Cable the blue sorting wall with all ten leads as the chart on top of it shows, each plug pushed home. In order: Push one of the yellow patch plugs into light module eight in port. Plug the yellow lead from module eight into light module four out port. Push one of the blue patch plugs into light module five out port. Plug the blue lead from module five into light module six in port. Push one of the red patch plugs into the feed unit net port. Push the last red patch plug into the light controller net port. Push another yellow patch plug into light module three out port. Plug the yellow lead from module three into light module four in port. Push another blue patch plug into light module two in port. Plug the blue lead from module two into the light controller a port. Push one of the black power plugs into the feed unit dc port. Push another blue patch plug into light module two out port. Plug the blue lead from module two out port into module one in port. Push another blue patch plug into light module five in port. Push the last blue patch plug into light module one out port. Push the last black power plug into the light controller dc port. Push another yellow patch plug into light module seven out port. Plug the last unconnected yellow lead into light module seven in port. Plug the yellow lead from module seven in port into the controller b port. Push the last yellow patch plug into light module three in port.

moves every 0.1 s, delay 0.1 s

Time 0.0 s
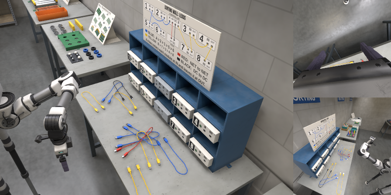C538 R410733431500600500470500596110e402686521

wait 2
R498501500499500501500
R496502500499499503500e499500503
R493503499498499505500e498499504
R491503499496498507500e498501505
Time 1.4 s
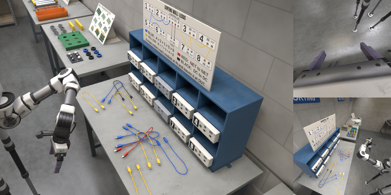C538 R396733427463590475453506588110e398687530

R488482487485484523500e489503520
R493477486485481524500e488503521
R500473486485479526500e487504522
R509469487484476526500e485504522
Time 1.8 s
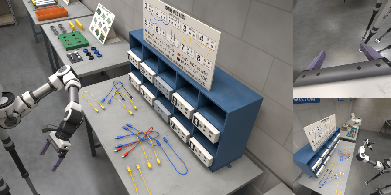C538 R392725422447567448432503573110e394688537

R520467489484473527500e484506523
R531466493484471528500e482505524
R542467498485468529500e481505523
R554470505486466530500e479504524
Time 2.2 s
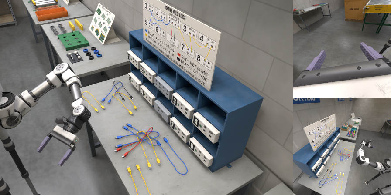C538 R401712418454532417411486544110e387690546

R563476514487464531500e478505523
R571485525488463532500e477506523
R576494536489461533500e475506523
R577505547491461534500e473505523
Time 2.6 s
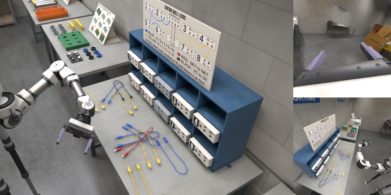C538 R427704425494505400413450503110e379691555

R574518558492461535500e472505521
R568531569493461537500e471506520
R559544577494462538500e471506519
R545553582494464540500e470506518
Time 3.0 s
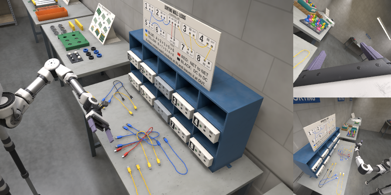C538 R456713450546505411456415473110e368692564

R531562585494465541500e469506517
R517568590494465543500e468507516
R507567595496465543500e468508515
R503554597499468537500e471509513
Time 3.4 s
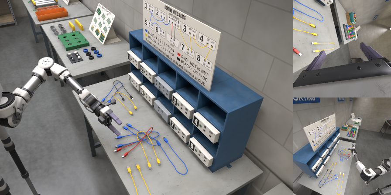C538 R467738485572535440524406475110e355694570

R503535598503472529500e475509510
R502519597506475524500e480506507
R495511592506478522500e484505505
R486508585503480522500e484506505
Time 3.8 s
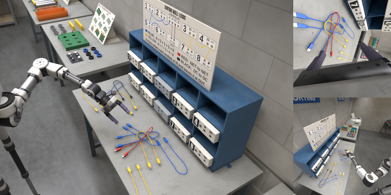C538 R467752523569566470566426489110e345698575

R478505578501482521500e486505504
R471503570499484521500e485506504
R466500561498487520500e487504503
R463499553496488519500e486505503
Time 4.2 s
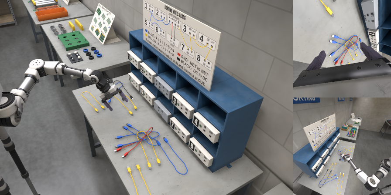C538 R457754554552584485586449508110e338701577

R462496545495490517500e487506503
R462495538494492516500e488505502
R462494533493493514500e489504502
R463493527493494513500e491505502
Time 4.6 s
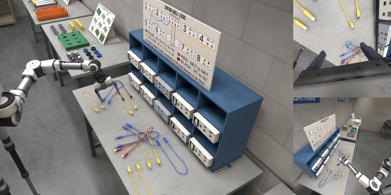C538 R442753571533593483593471522110e333703578

R465493522493496512500e492505502
R469493518493497510500e493504501
R472493515493497509500e494503501
R475493512494498507500
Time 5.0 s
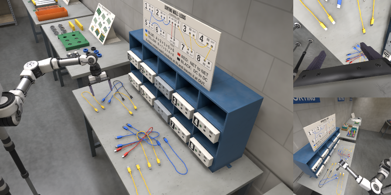C538 R428750580519595475595489530110e328705579

R479494509495499506500
R483496507496499505500
R488497504497499504500
R492498503
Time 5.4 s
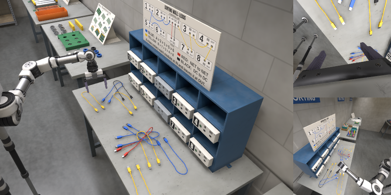C538 R420747583512594469595498533110e326706579

R496499501499500501500
R499499501
hold
hold
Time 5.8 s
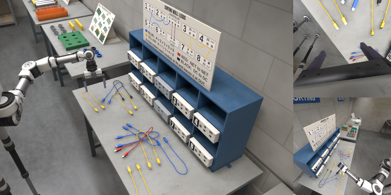C538 R418747584511594468594500533110e325705579

hold
B501499501
B506495503
B512488506
B519481509
B525475513
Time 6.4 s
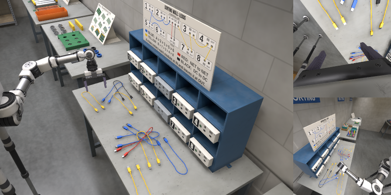C538 R420747584512594468594500534110e327705578

B531471516
B536467519
B540463520
B543459522
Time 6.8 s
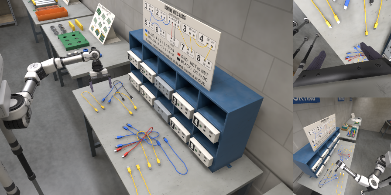C538 R430747583513594468593500538110e337705573

B545457523
B547456524
B547456524
B546457523
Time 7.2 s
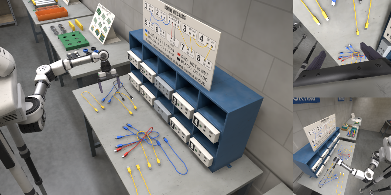C538 R445747583515594469590500543110e353705567

B544459522
B541462521
B537465519
B532469517
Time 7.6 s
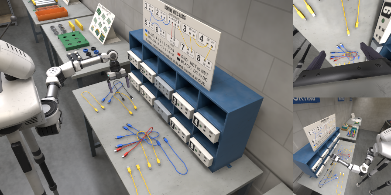C538 R460747583517594470587500549110e369705562

B527474514
B521480511
B515486508
B508492504
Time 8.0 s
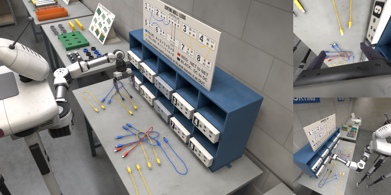C538 R469747584518594471585500553110e379705559

hold
hold
hold
hold
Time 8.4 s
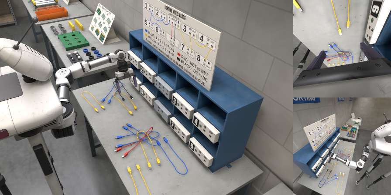C538 R471747584518594471585500553110e381705559

hold
R501510499499500499460
R502521497497500498460
R503534496495500497460
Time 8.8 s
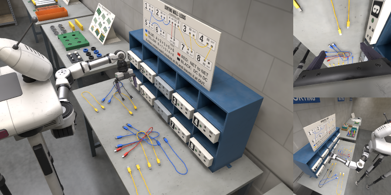C538 R471749584519594470585500553110e381706559

R503542495494500497500e497526501
R503551494493500496500e496532501
R504554493493500495460e498535500
R505550493494500496460
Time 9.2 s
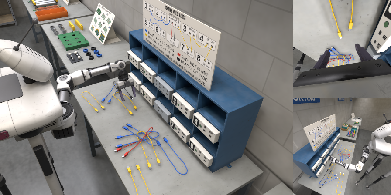C538 R472767582523589462585500553073e380717559

R505543493497500498466
R504530494499500499500
R503519496
R501509498
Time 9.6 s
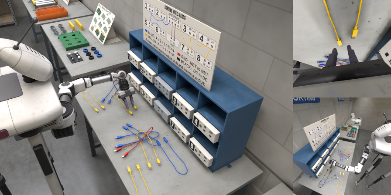C538 R474782579526587458585500553032e380729559

R500505499
R500502500
hold
hold
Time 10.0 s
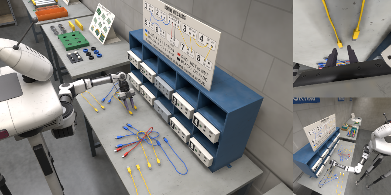C538 R474784579526587458585500553032e380731558

R500506496499500500500e498501499
R500513492499500499500e496506498
R500516492e497508498
R499514495e499508499
R499512498499501500500e501507499
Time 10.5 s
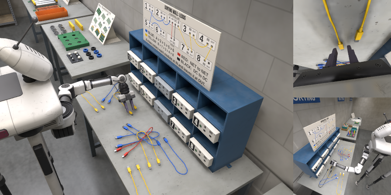C538 R474788577527586457585500553032e379733558

R500511499e501505499
R500506500500500500500
hold
R500504500500500500468
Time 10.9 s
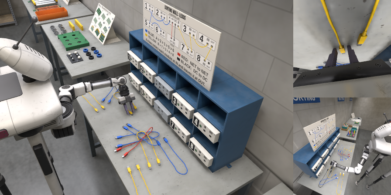C538 R474792576527586456585500552032e380734558

hold
hold
hold
hold
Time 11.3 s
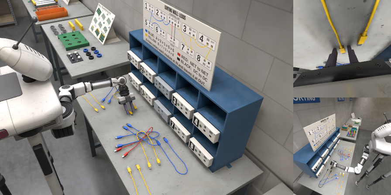C538 R474792576526586456585501552029e380734558

hold
hold
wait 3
R502493500
R502480499501499500500
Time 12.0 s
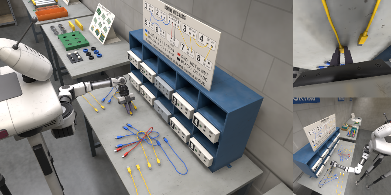C538 R474792576526586456585501552014e380734558

R501463497501497500500
R499453492500495500500e488478500
R498445485499490500500e481472498
R499440479499486500500e477468496
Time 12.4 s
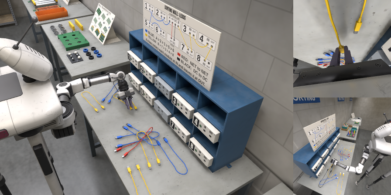C538 R474777574529586458582500557014e377729558

R498437475500484500500e475468494
R498437474500484500500e477467492
R499437474499484500500e480464491
R499438474499483500500e483463490
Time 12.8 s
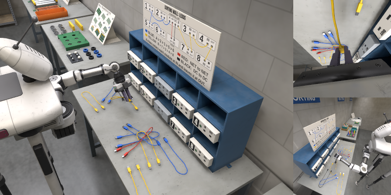C538 R473752564537587466568500574014e367716556

R499437473499483500500e485460488
R499438472499483500500e488460487
R502440469499484500500e491457485
R506444464499483500500
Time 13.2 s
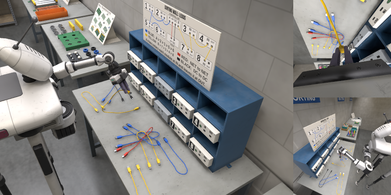C538 R473727553544587476548500588014e361700551

R512452456500483500500e504467490
R518462449500484500500e515480499
R525476445499486500500e526488507
R529488443499487500500e539495514
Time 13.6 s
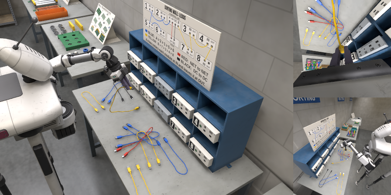C538 R478709535548587487527500596014e362686547

R532500442499489500500e549499517
R534509443499491500500e556500516
R536516444499492500500e562500513
R536520445499492500500e569502509
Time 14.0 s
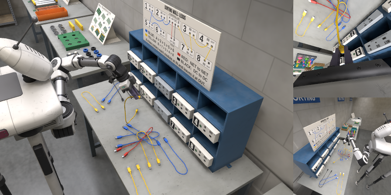C538 R491709512549587494512500599014e381684552

R537524448499492500500e574507505
R537527451499491500500e574505498
R538532455500490500500e575507492
R539535458500489500500e572505485
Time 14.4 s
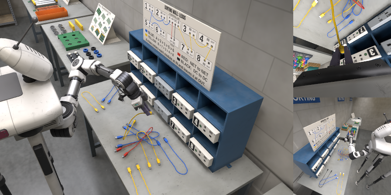C538 R506719491550587499501501600014e410685555

R540540463500488500500e571515482
R540544467500487500500e566515477
R540547471500487500500e559513474
R540549475500486500500e553511471
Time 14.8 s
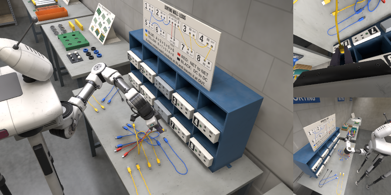C538 R522736476549587508484500599014e439690547

R539550477500486500500e550515469
R539551478500486500500e548520466
R540550479500486500500e545524464
R539548480500486500500e541526463
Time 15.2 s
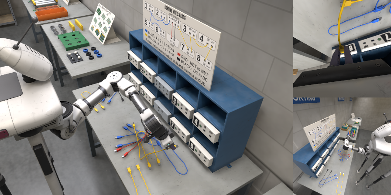C538 R538755466547587517466500594014e460695534

R538542487500488500500e533525467
R536534495500491500500e524521473
R534525505500494500500
R532517510
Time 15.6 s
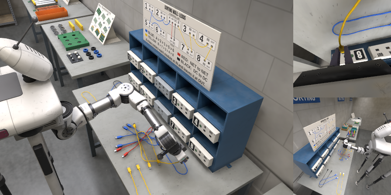C538 R553771461544587524452500588014e474705521

R526510513
R519506511500499499500
R510503508
R505501504
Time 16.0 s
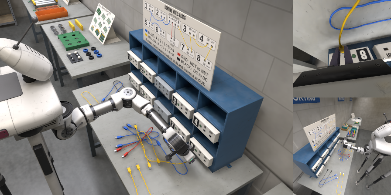C538 R563775465544586525450500587014e477710517

R502500502
hold
hold
hold
R504499504501500499500
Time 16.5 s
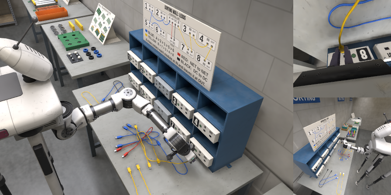C538 R564775466544586525450500587014e477710517

R507499507501501498500e499496501
R508499507501501498500
R506499505
R506499503
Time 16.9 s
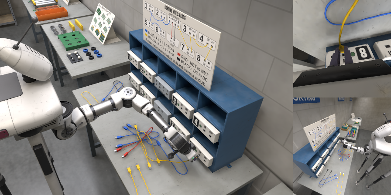C538 R566775468546585526451500587014e477709517

R506500502
R506500503
R506500503
R506500504
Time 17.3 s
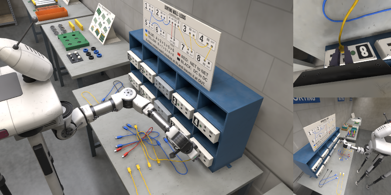C538 R568775469546585526451500587014e477710517

R507500504
R509501505
R510501506501500499500
R511502506501500498500
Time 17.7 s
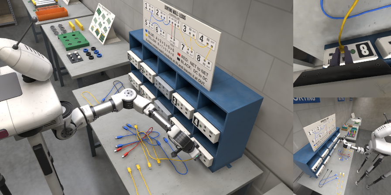C538 R570774470545586526451500587014e478711516

R510502506
R511502507
R512502507501500497500
hold
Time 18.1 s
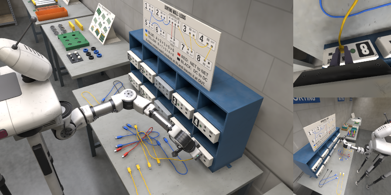C538 R571774470544586525451499587014e478711515

hold
R508502505
R505502503501500497500
R502501501e499496501
R499501500500500499500
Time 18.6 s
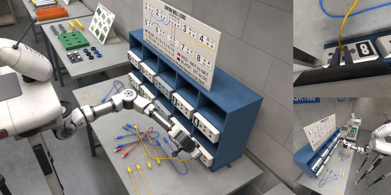C538 R571774470545585526451499587014e478711516

hold
R499500500
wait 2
R499500500500500500514
hold
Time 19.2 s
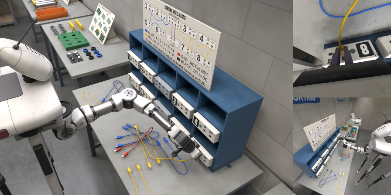C538 R571774470546585526451500587014e478710516

hold
R499500500
R497496498
R491489495
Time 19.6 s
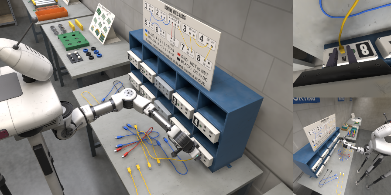C538 R570774470546585526451500587028e478710516

R482484490500500500504
R471484484e495485505
R461488487500496501500
R452491500500491501500
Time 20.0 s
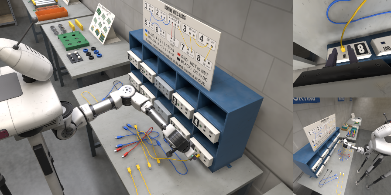C538 R562769466546585526451500587032e476707518

R449495519499485501500e482491524
R452498535499480501500e478492528
R455500546499476502500e476493528
R457501549499475502500e474497529
